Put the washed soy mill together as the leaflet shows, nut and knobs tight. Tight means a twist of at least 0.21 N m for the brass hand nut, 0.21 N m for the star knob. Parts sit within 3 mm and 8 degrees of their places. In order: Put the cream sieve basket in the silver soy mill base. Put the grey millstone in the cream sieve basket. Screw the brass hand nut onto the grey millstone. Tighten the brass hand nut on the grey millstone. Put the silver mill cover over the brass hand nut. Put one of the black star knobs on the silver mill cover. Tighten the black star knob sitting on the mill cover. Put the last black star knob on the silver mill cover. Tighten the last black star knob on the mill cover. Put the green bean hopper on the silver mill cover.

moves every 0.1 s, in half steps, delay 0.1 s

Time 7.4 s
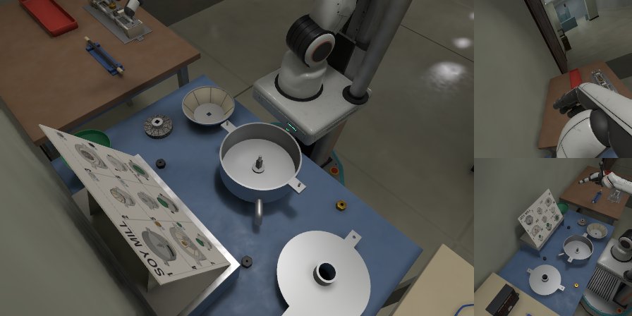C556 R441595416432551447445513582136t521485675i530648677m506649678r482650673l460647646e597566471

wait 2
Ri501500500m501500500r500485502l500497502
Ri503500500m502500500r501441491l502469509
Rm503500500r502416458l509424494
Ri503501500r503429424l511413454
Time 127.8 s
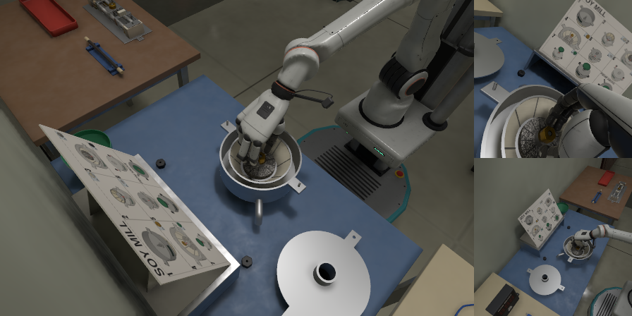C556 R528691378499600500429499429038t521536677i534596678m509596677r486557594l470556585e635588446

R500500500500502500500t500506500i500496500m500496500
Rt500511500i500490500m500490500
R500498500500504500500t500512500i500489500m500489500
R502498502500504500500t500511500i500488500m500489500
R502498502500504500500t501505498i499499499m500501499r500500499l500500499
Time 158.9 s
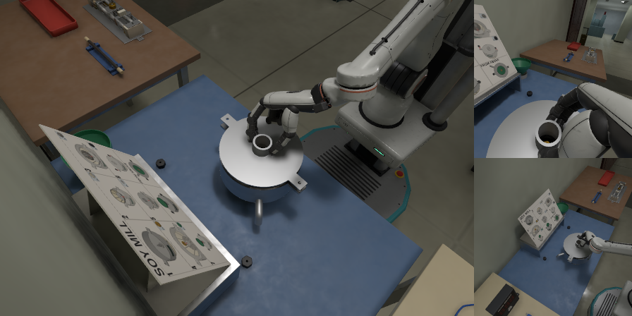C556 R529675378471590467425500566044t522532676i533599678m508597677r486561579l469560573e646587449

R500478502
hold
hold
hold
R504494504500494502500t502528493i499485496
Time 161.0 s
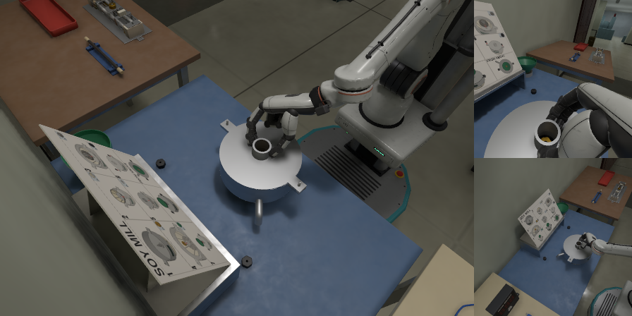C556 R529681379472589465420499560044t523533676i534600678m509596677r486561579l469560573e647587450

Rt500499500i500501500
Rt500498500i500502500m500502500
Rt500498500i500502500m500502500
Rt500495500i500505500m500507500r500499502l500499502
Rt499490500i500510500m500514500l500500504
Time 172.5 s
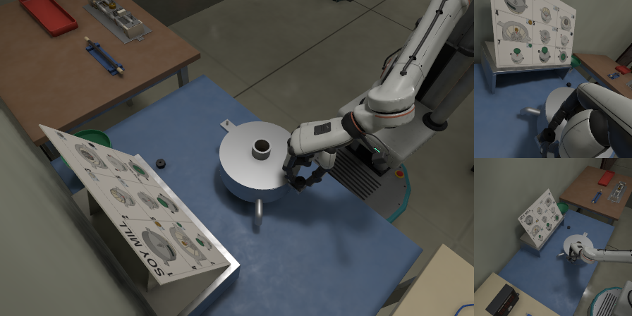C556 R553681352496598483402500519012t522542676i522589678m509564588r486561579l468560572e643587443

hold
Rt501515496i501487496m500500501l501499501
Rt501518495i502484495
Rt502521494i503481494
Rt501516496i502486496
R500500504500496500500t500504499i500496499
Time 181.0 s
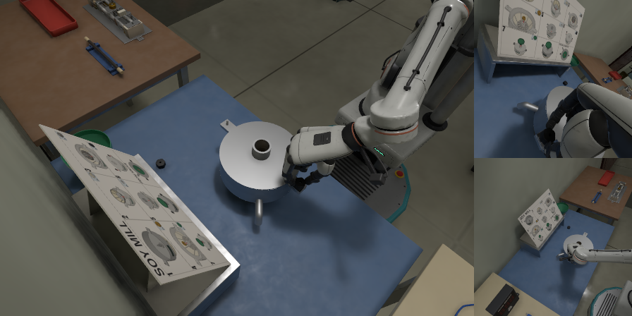C556 R553682351500600500402500519011t517544677i525588678m510563599r486558588l469558579e638589435

Rt505499499i497501499
Rt502497500i498503500
Rt501495500i500505500
Rt498497500i503503500
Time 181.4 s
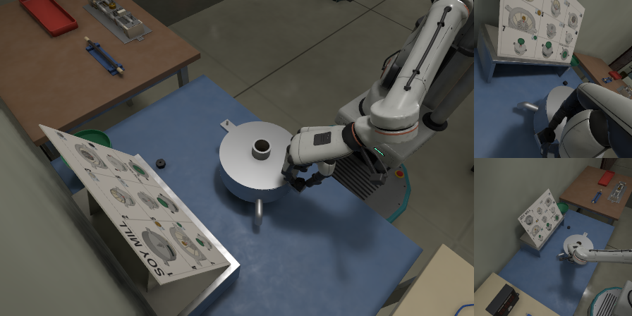C556 R553682351500600500402500519015t520541677i522591678m510563599r486558588l469558579e638589435

Rt491500500i510500500
Rt483505500i515495500
Rt482509500i516491500
Rt489510499i509491499
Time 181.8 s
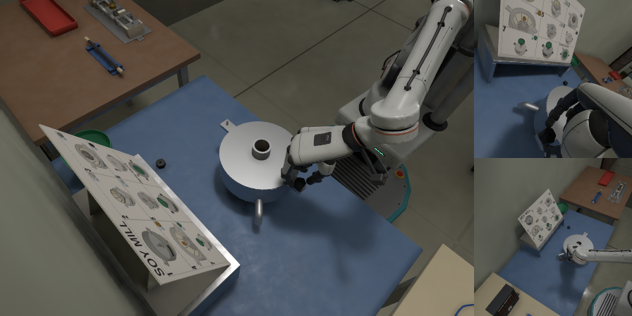C556 R553682351500600500402500519014t508541677i535590678m510563599r486558588l469558579e638589434

Rt501512499i501489498
Rt510514499i494486497
Rt512514498i492485496
Rt513508499i493489496
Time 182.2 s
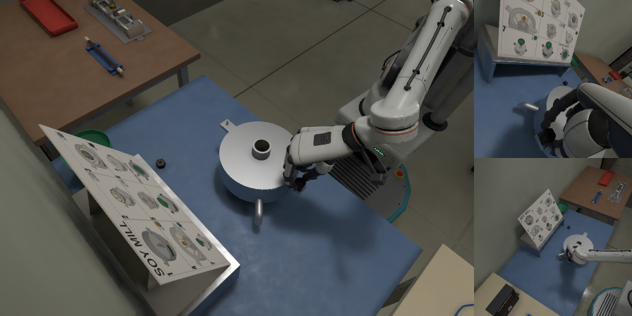C556 R553681351500600500402500519000t504552677i539581678m510563599r486558588l469558579e638589434

Rt513508499
Rt514508498i493489495
Rt515509497i493489495
Rt515510497i492488495
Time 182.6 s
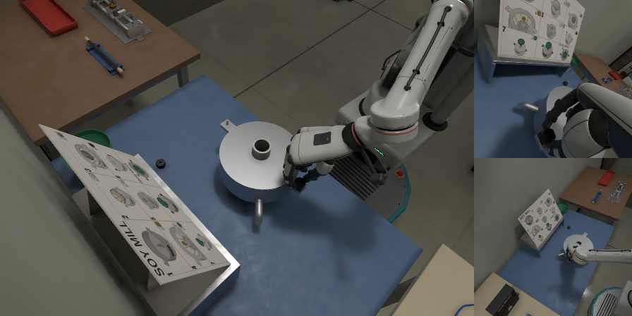C556 R553681351500600500402500519004t507549677i536584678m510563599r486558588l469558579e638589435

Rt515512496i492487495
Rt515514496i493486495
Rt513515495i494485495
Rt511517495i497485495
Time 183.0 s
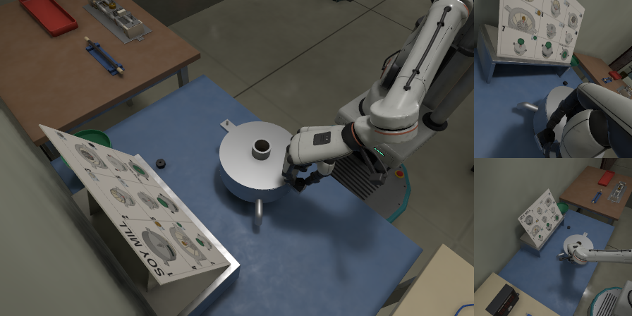C556 R553682351499600500402499519011t517544677i526588678m510563599r486558588l469558579e638589435

Rt503498499i497502499
Rt501496500i500505500
Rt499496500i502505500
Rt493498500i507502500
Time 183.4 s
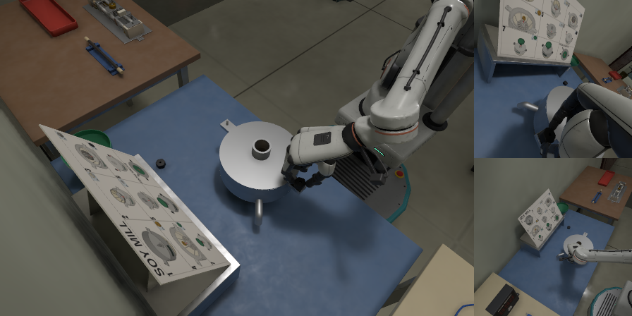C556 R553682351499600500402500519016t521540677i522592678m510563599r486558588l469558579e638589435

Rt485503500i513497500
Rt482508500i517492500
Rt486510500i513491500
Rt496511499i504490499
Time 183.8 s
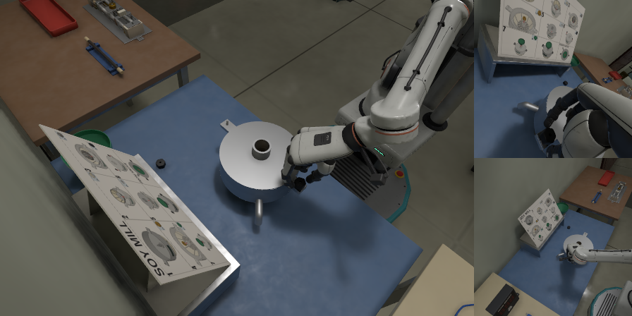C556 R553682351500600500402500519010t504544677i539588678m510563599r486558588l469558579e638589434

Rt506513499i496487497
Rt512515498i492485496
Rt513508499i493488496
Rt513508499
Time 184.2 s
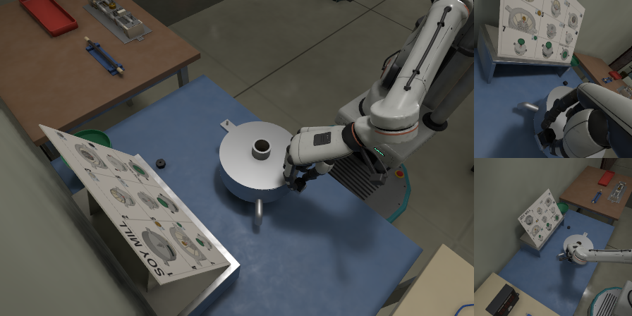C556 R553681351500600500402500519000t503552676i539582678m510563599r486558588l469558579e638589434

R502500502t514508498i493489495
Rt515509498i493489495
Rt515510497i492488495
Rt515511496i492487494
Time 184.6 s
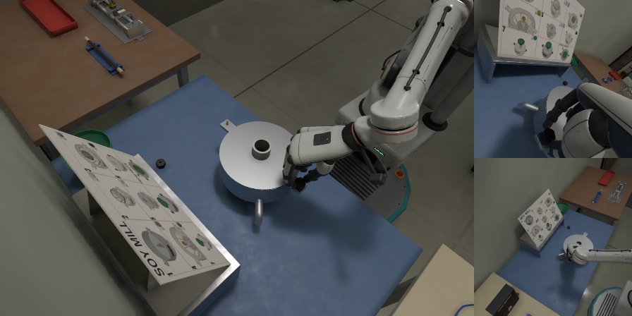C556 R553682351499600500402499519005t508548677i535585678m510563599r486558588l469558579e638589435

Rt515513496i492486495
Rt514514495i494485494
Rt511516495i496485495
Rt504499500i497501500
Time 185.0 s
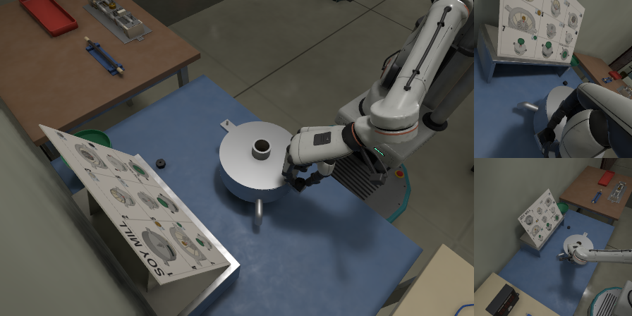C556 R553682351500600500402500519011t519543677i524588678m510563599r486558588l469558579e638589435

Rt501496500i499504500
Rt500495500i500505500
Rt496497499i504503499
Rt488501500i511499500
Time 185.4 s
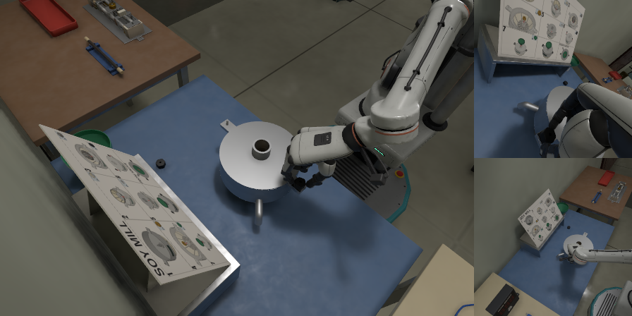C556 R553682351500600500402500519017t521539677i522593678m510563599r486558588l469558579e638589435

Rt482506500i516494500
Rt483509500i516491500
Rt492510499i508491499
Rt503512499i499489498
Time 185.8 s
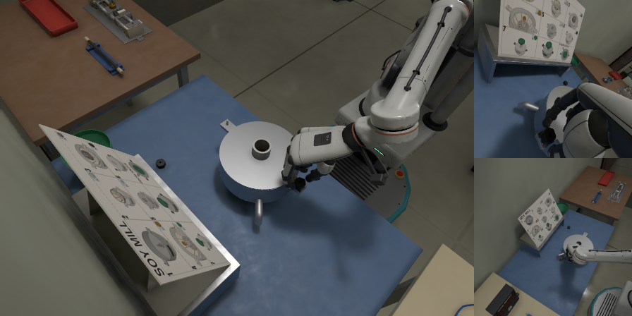C556 R553682351500600500402500519008t502545677i541586678m510563599r486558588l469558579e638589434

Rt511515498i493485496
Rt512514499i492485496
Rt512508500i493488497
Rt513508499i493489496
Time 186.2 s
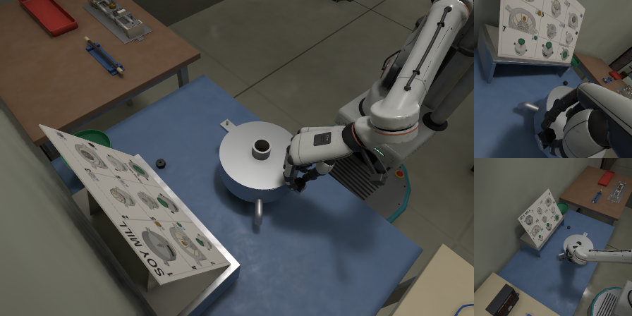C556 R553682351500600500402500519000t504552676i539582678m510563599r486558588l469558579e638589434

Rt514508498i493489495
Rt514510496i492488494
Rt514511496i492488494
Rt514512496i492487495
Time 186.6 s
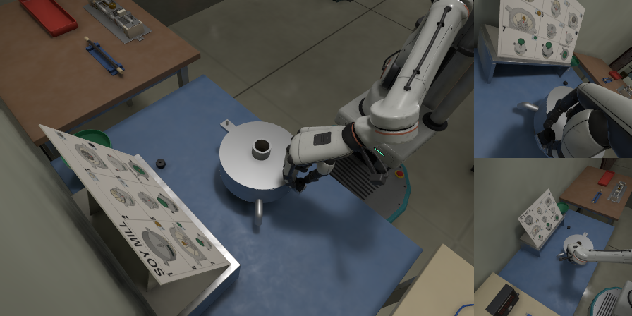C556 R553682351500600500402500519007t511547677i533586678m510563599r486558588l469558579e638589435

Rt513514495i493486495
Rt512515495i495485495
hold
Rt502498500i499503500
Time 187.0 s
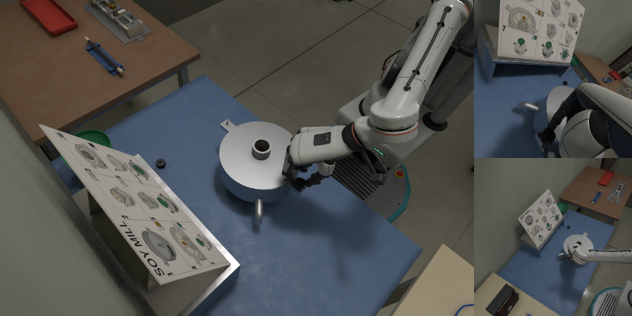C556 R553682351500600500402500519011t520543677i523588678m510563599r486558588l469558579e638589435

Rt500495500i500505500
Rt498496500i502505500
Rt491498500i508501500
Rt484504500i514496500
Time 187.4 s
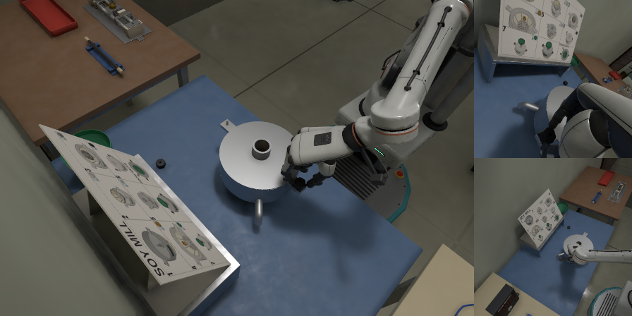C556 R553682351500600500402500519018t520539677i523593678m510563599r486558588l469558579e638589435

Rt482509500i517492500
Rt488510500i512491500
Rt499511499i503490499
Rt508514499i494486497
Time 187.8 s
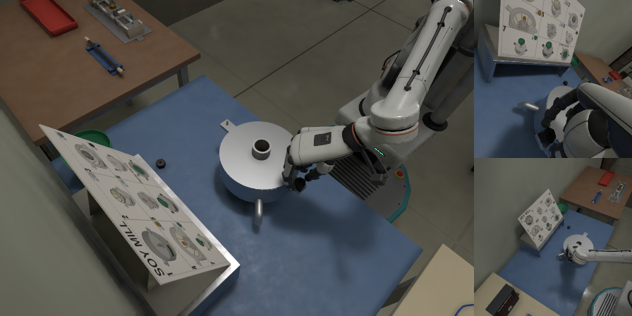C556 R553682351500600500402500519005t501547677i542585678m510563599r486558588l469558579e638589434

Rt512515498i491484495
Rt512508499i493488496
Rt513508499i494489496
Rt514508498i494489495
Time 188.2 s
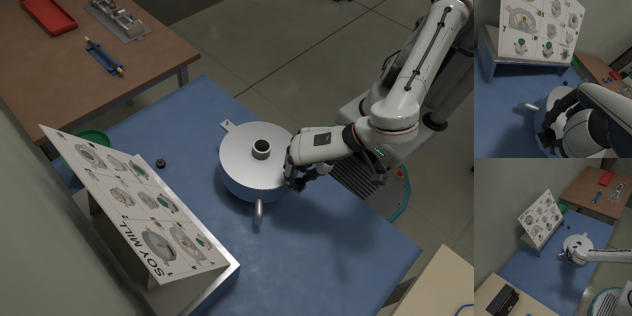C556 R553682351500600500402500519001t506550677i538582678m510563599r486558588l469558579e638589434

Rt514509497i493489495
Rt514510496i491488494
Rt514512496i491488495
Rt514513496i492486495
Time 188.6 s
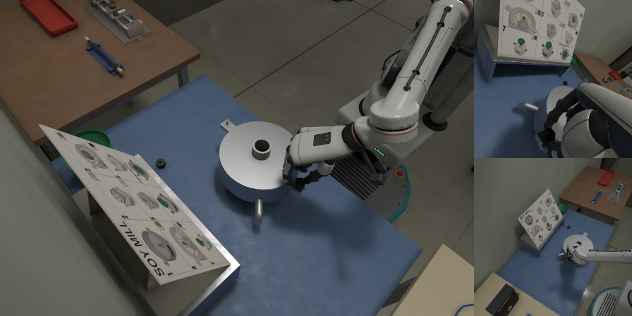C556 R553682351500600500402500519008t512546677i531587678m510563599r486558588l469558579e638589435

Rt513515495i495485495
Ri497485495
Rt503499499i498501499
Rt501496500i499504500
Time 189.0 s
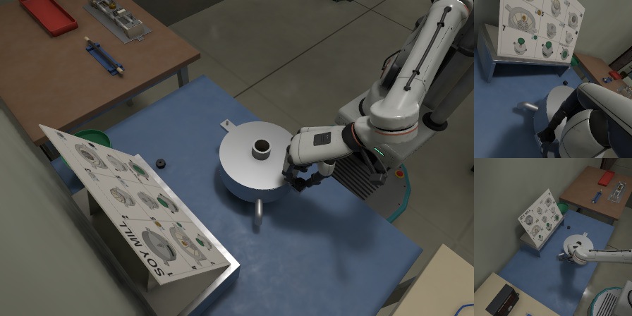C556 R553682351500600500402500519012t521543677i522589678m510563599r486558588l469558579e638589435

Rt499496500i500505500
Rt494498500i505502500
Rt487502500i513498500
Rt482507500i517493500
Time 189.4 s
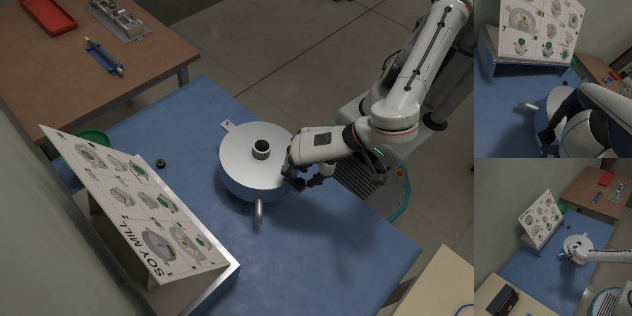C556 R553682351500600500402500519017t515539677i528593678m510563599r486558588l469558579e638589434

Rt485509500i515491500
Rt494510499i506491499
Rt504513499i497488498
Rt511515498i492485496
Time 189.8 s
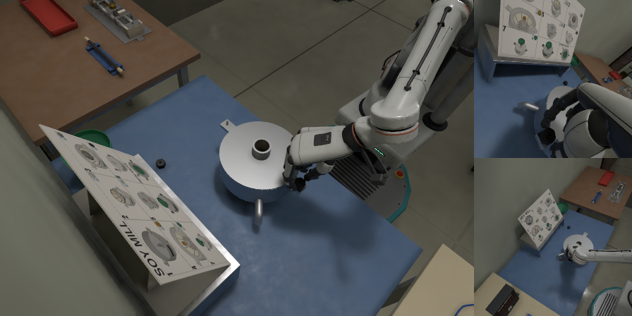C556 R553682351500600500402500519002t502549676i541583678m510563599r486558588l469558579e638589434

Rt513509500i493488497
Rt513508499i494489496
Rt513508499i493489496
Rt514509498i493489495
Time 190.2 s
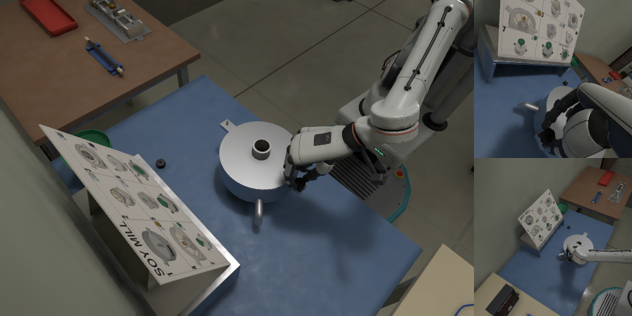C556 R553682351499600500402500519001t506551677i538583679m510563599r486558588l469558579e638589435

Rt514510497i492488495
Rt515511496i492488494
Rt515512495i492487494
Rt514514495i493485494
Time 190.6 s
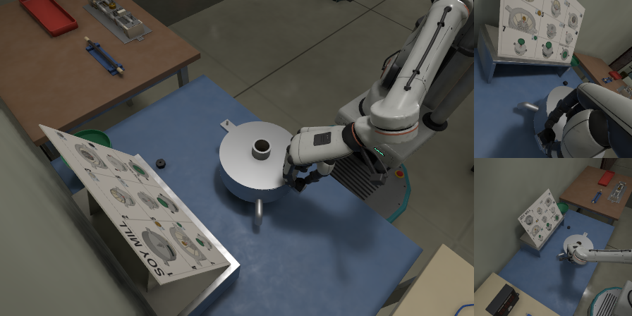C556 R553682351500600500402500519010t514545677i528588678m510563599r486558588l469558579e638589435

Rt512516495i496484495
Rt504499500i497500500
Rt501497500i499503500
Rt501495500i500505500
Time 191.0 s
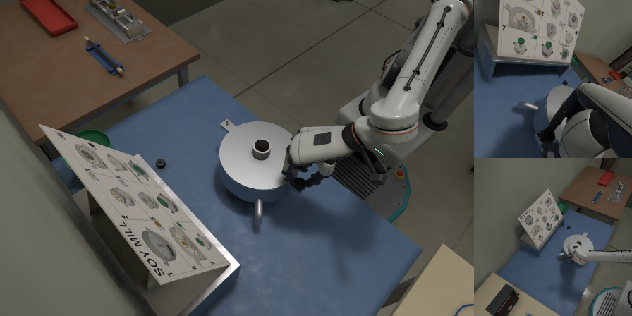C556 R553682351500600500402500519013t520543677i522590678m510563599r486558588l469558579e638589435

Rt498496500i503503500
Rt491500500i510500500
Rt483505500i515495500
Rt482509500i516491500
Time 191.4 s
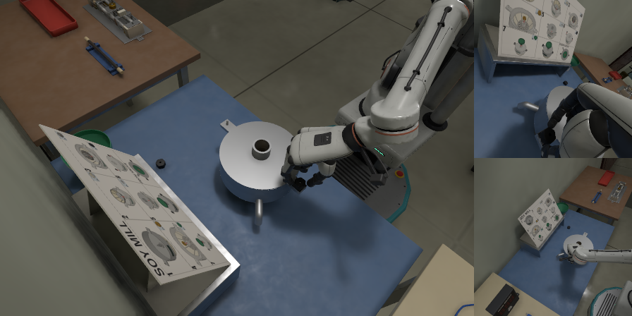C556 R553682351500600500402500519017t515539677i529593678m510563599r486558588l469558579e638589434

Rt489510499i510491499
Rt501512499i501489498
Rt510514498i494486496
Rt512515498i492485495
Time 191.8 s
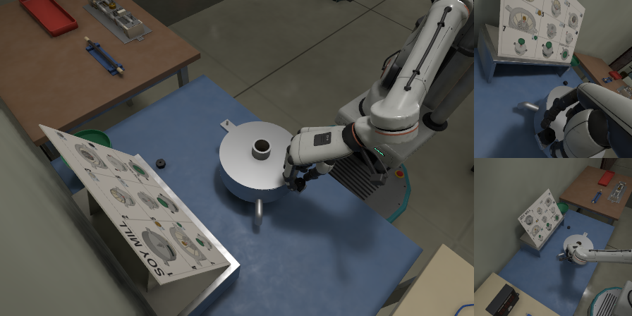C556 R553682351500600500402500519000t503551676i541582678m510563599r486558588l469558579e638589434

Rt512508500i493489497
Rt513508499
Rt514508498i493489495
Rt515509497i493488495
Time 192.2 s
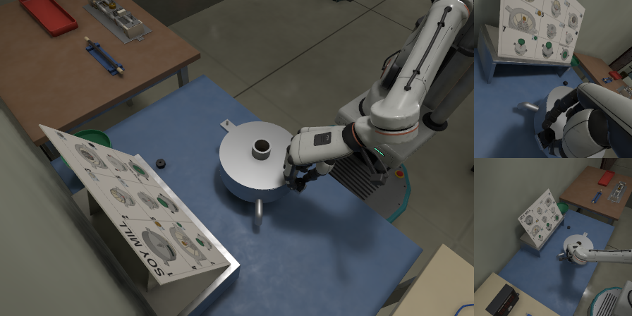C556 R553681351500600500402500519002t506550677i537583679m510563599r486558588l469558579e638589434

Rt515510496i492488494
Rt516512496i492487495
Rt515514496i493486495
Rt513515496i494485495
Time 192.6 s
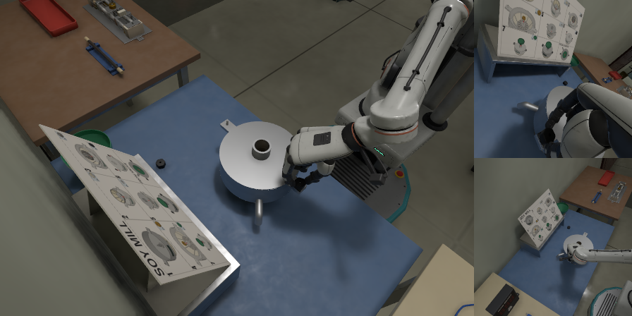C556 R553682351499600500402499519010t514545677i529588678m510563599r486558588l469558579e638589435

Rt511516495
Rt503498499i497502499
Rt501495499i500505499
Rt498495500i501505500
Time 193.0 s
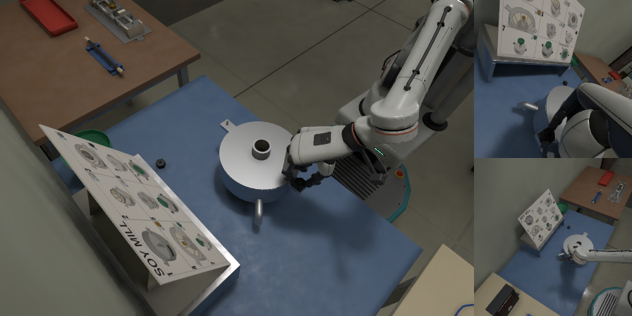C556 R553682351500600500402500519015t521541676i522591678m510563599r486558588l469558579e638589435

Rt493498500i507502500
Rt485503500i513497500
Rt482508500i517492500
Rt486510500i513491500
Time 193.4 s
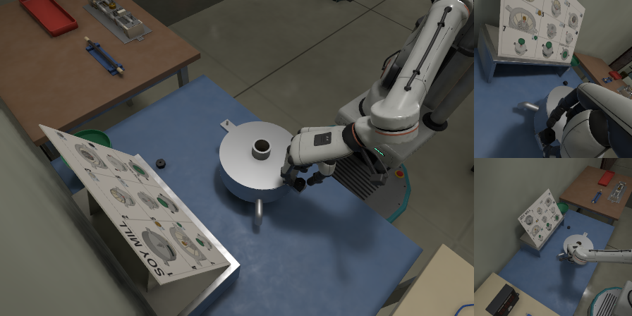C556 R553682351500600500402500519016t510540676i532592678m510563599r486558588l469558579e638589434

Rt496511499i504490499
Rt506514499i496487497
Rt512515498i492485496
Rt513508500i493488497
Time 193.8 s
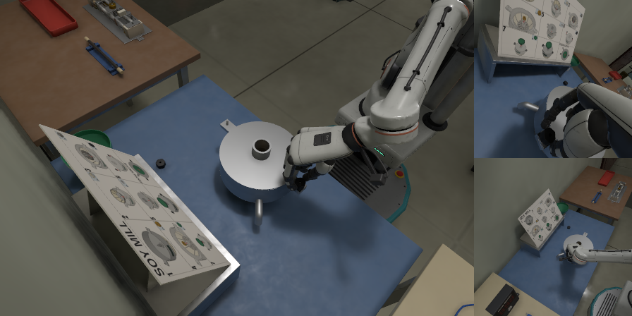C556 R553682351500600500402500519000t503552676i540582678m510563599r486558588l469558579e638589434

Rt513508499
Rt514508499i493489496
Rt514509498i492488495
Rt515510497i492488494
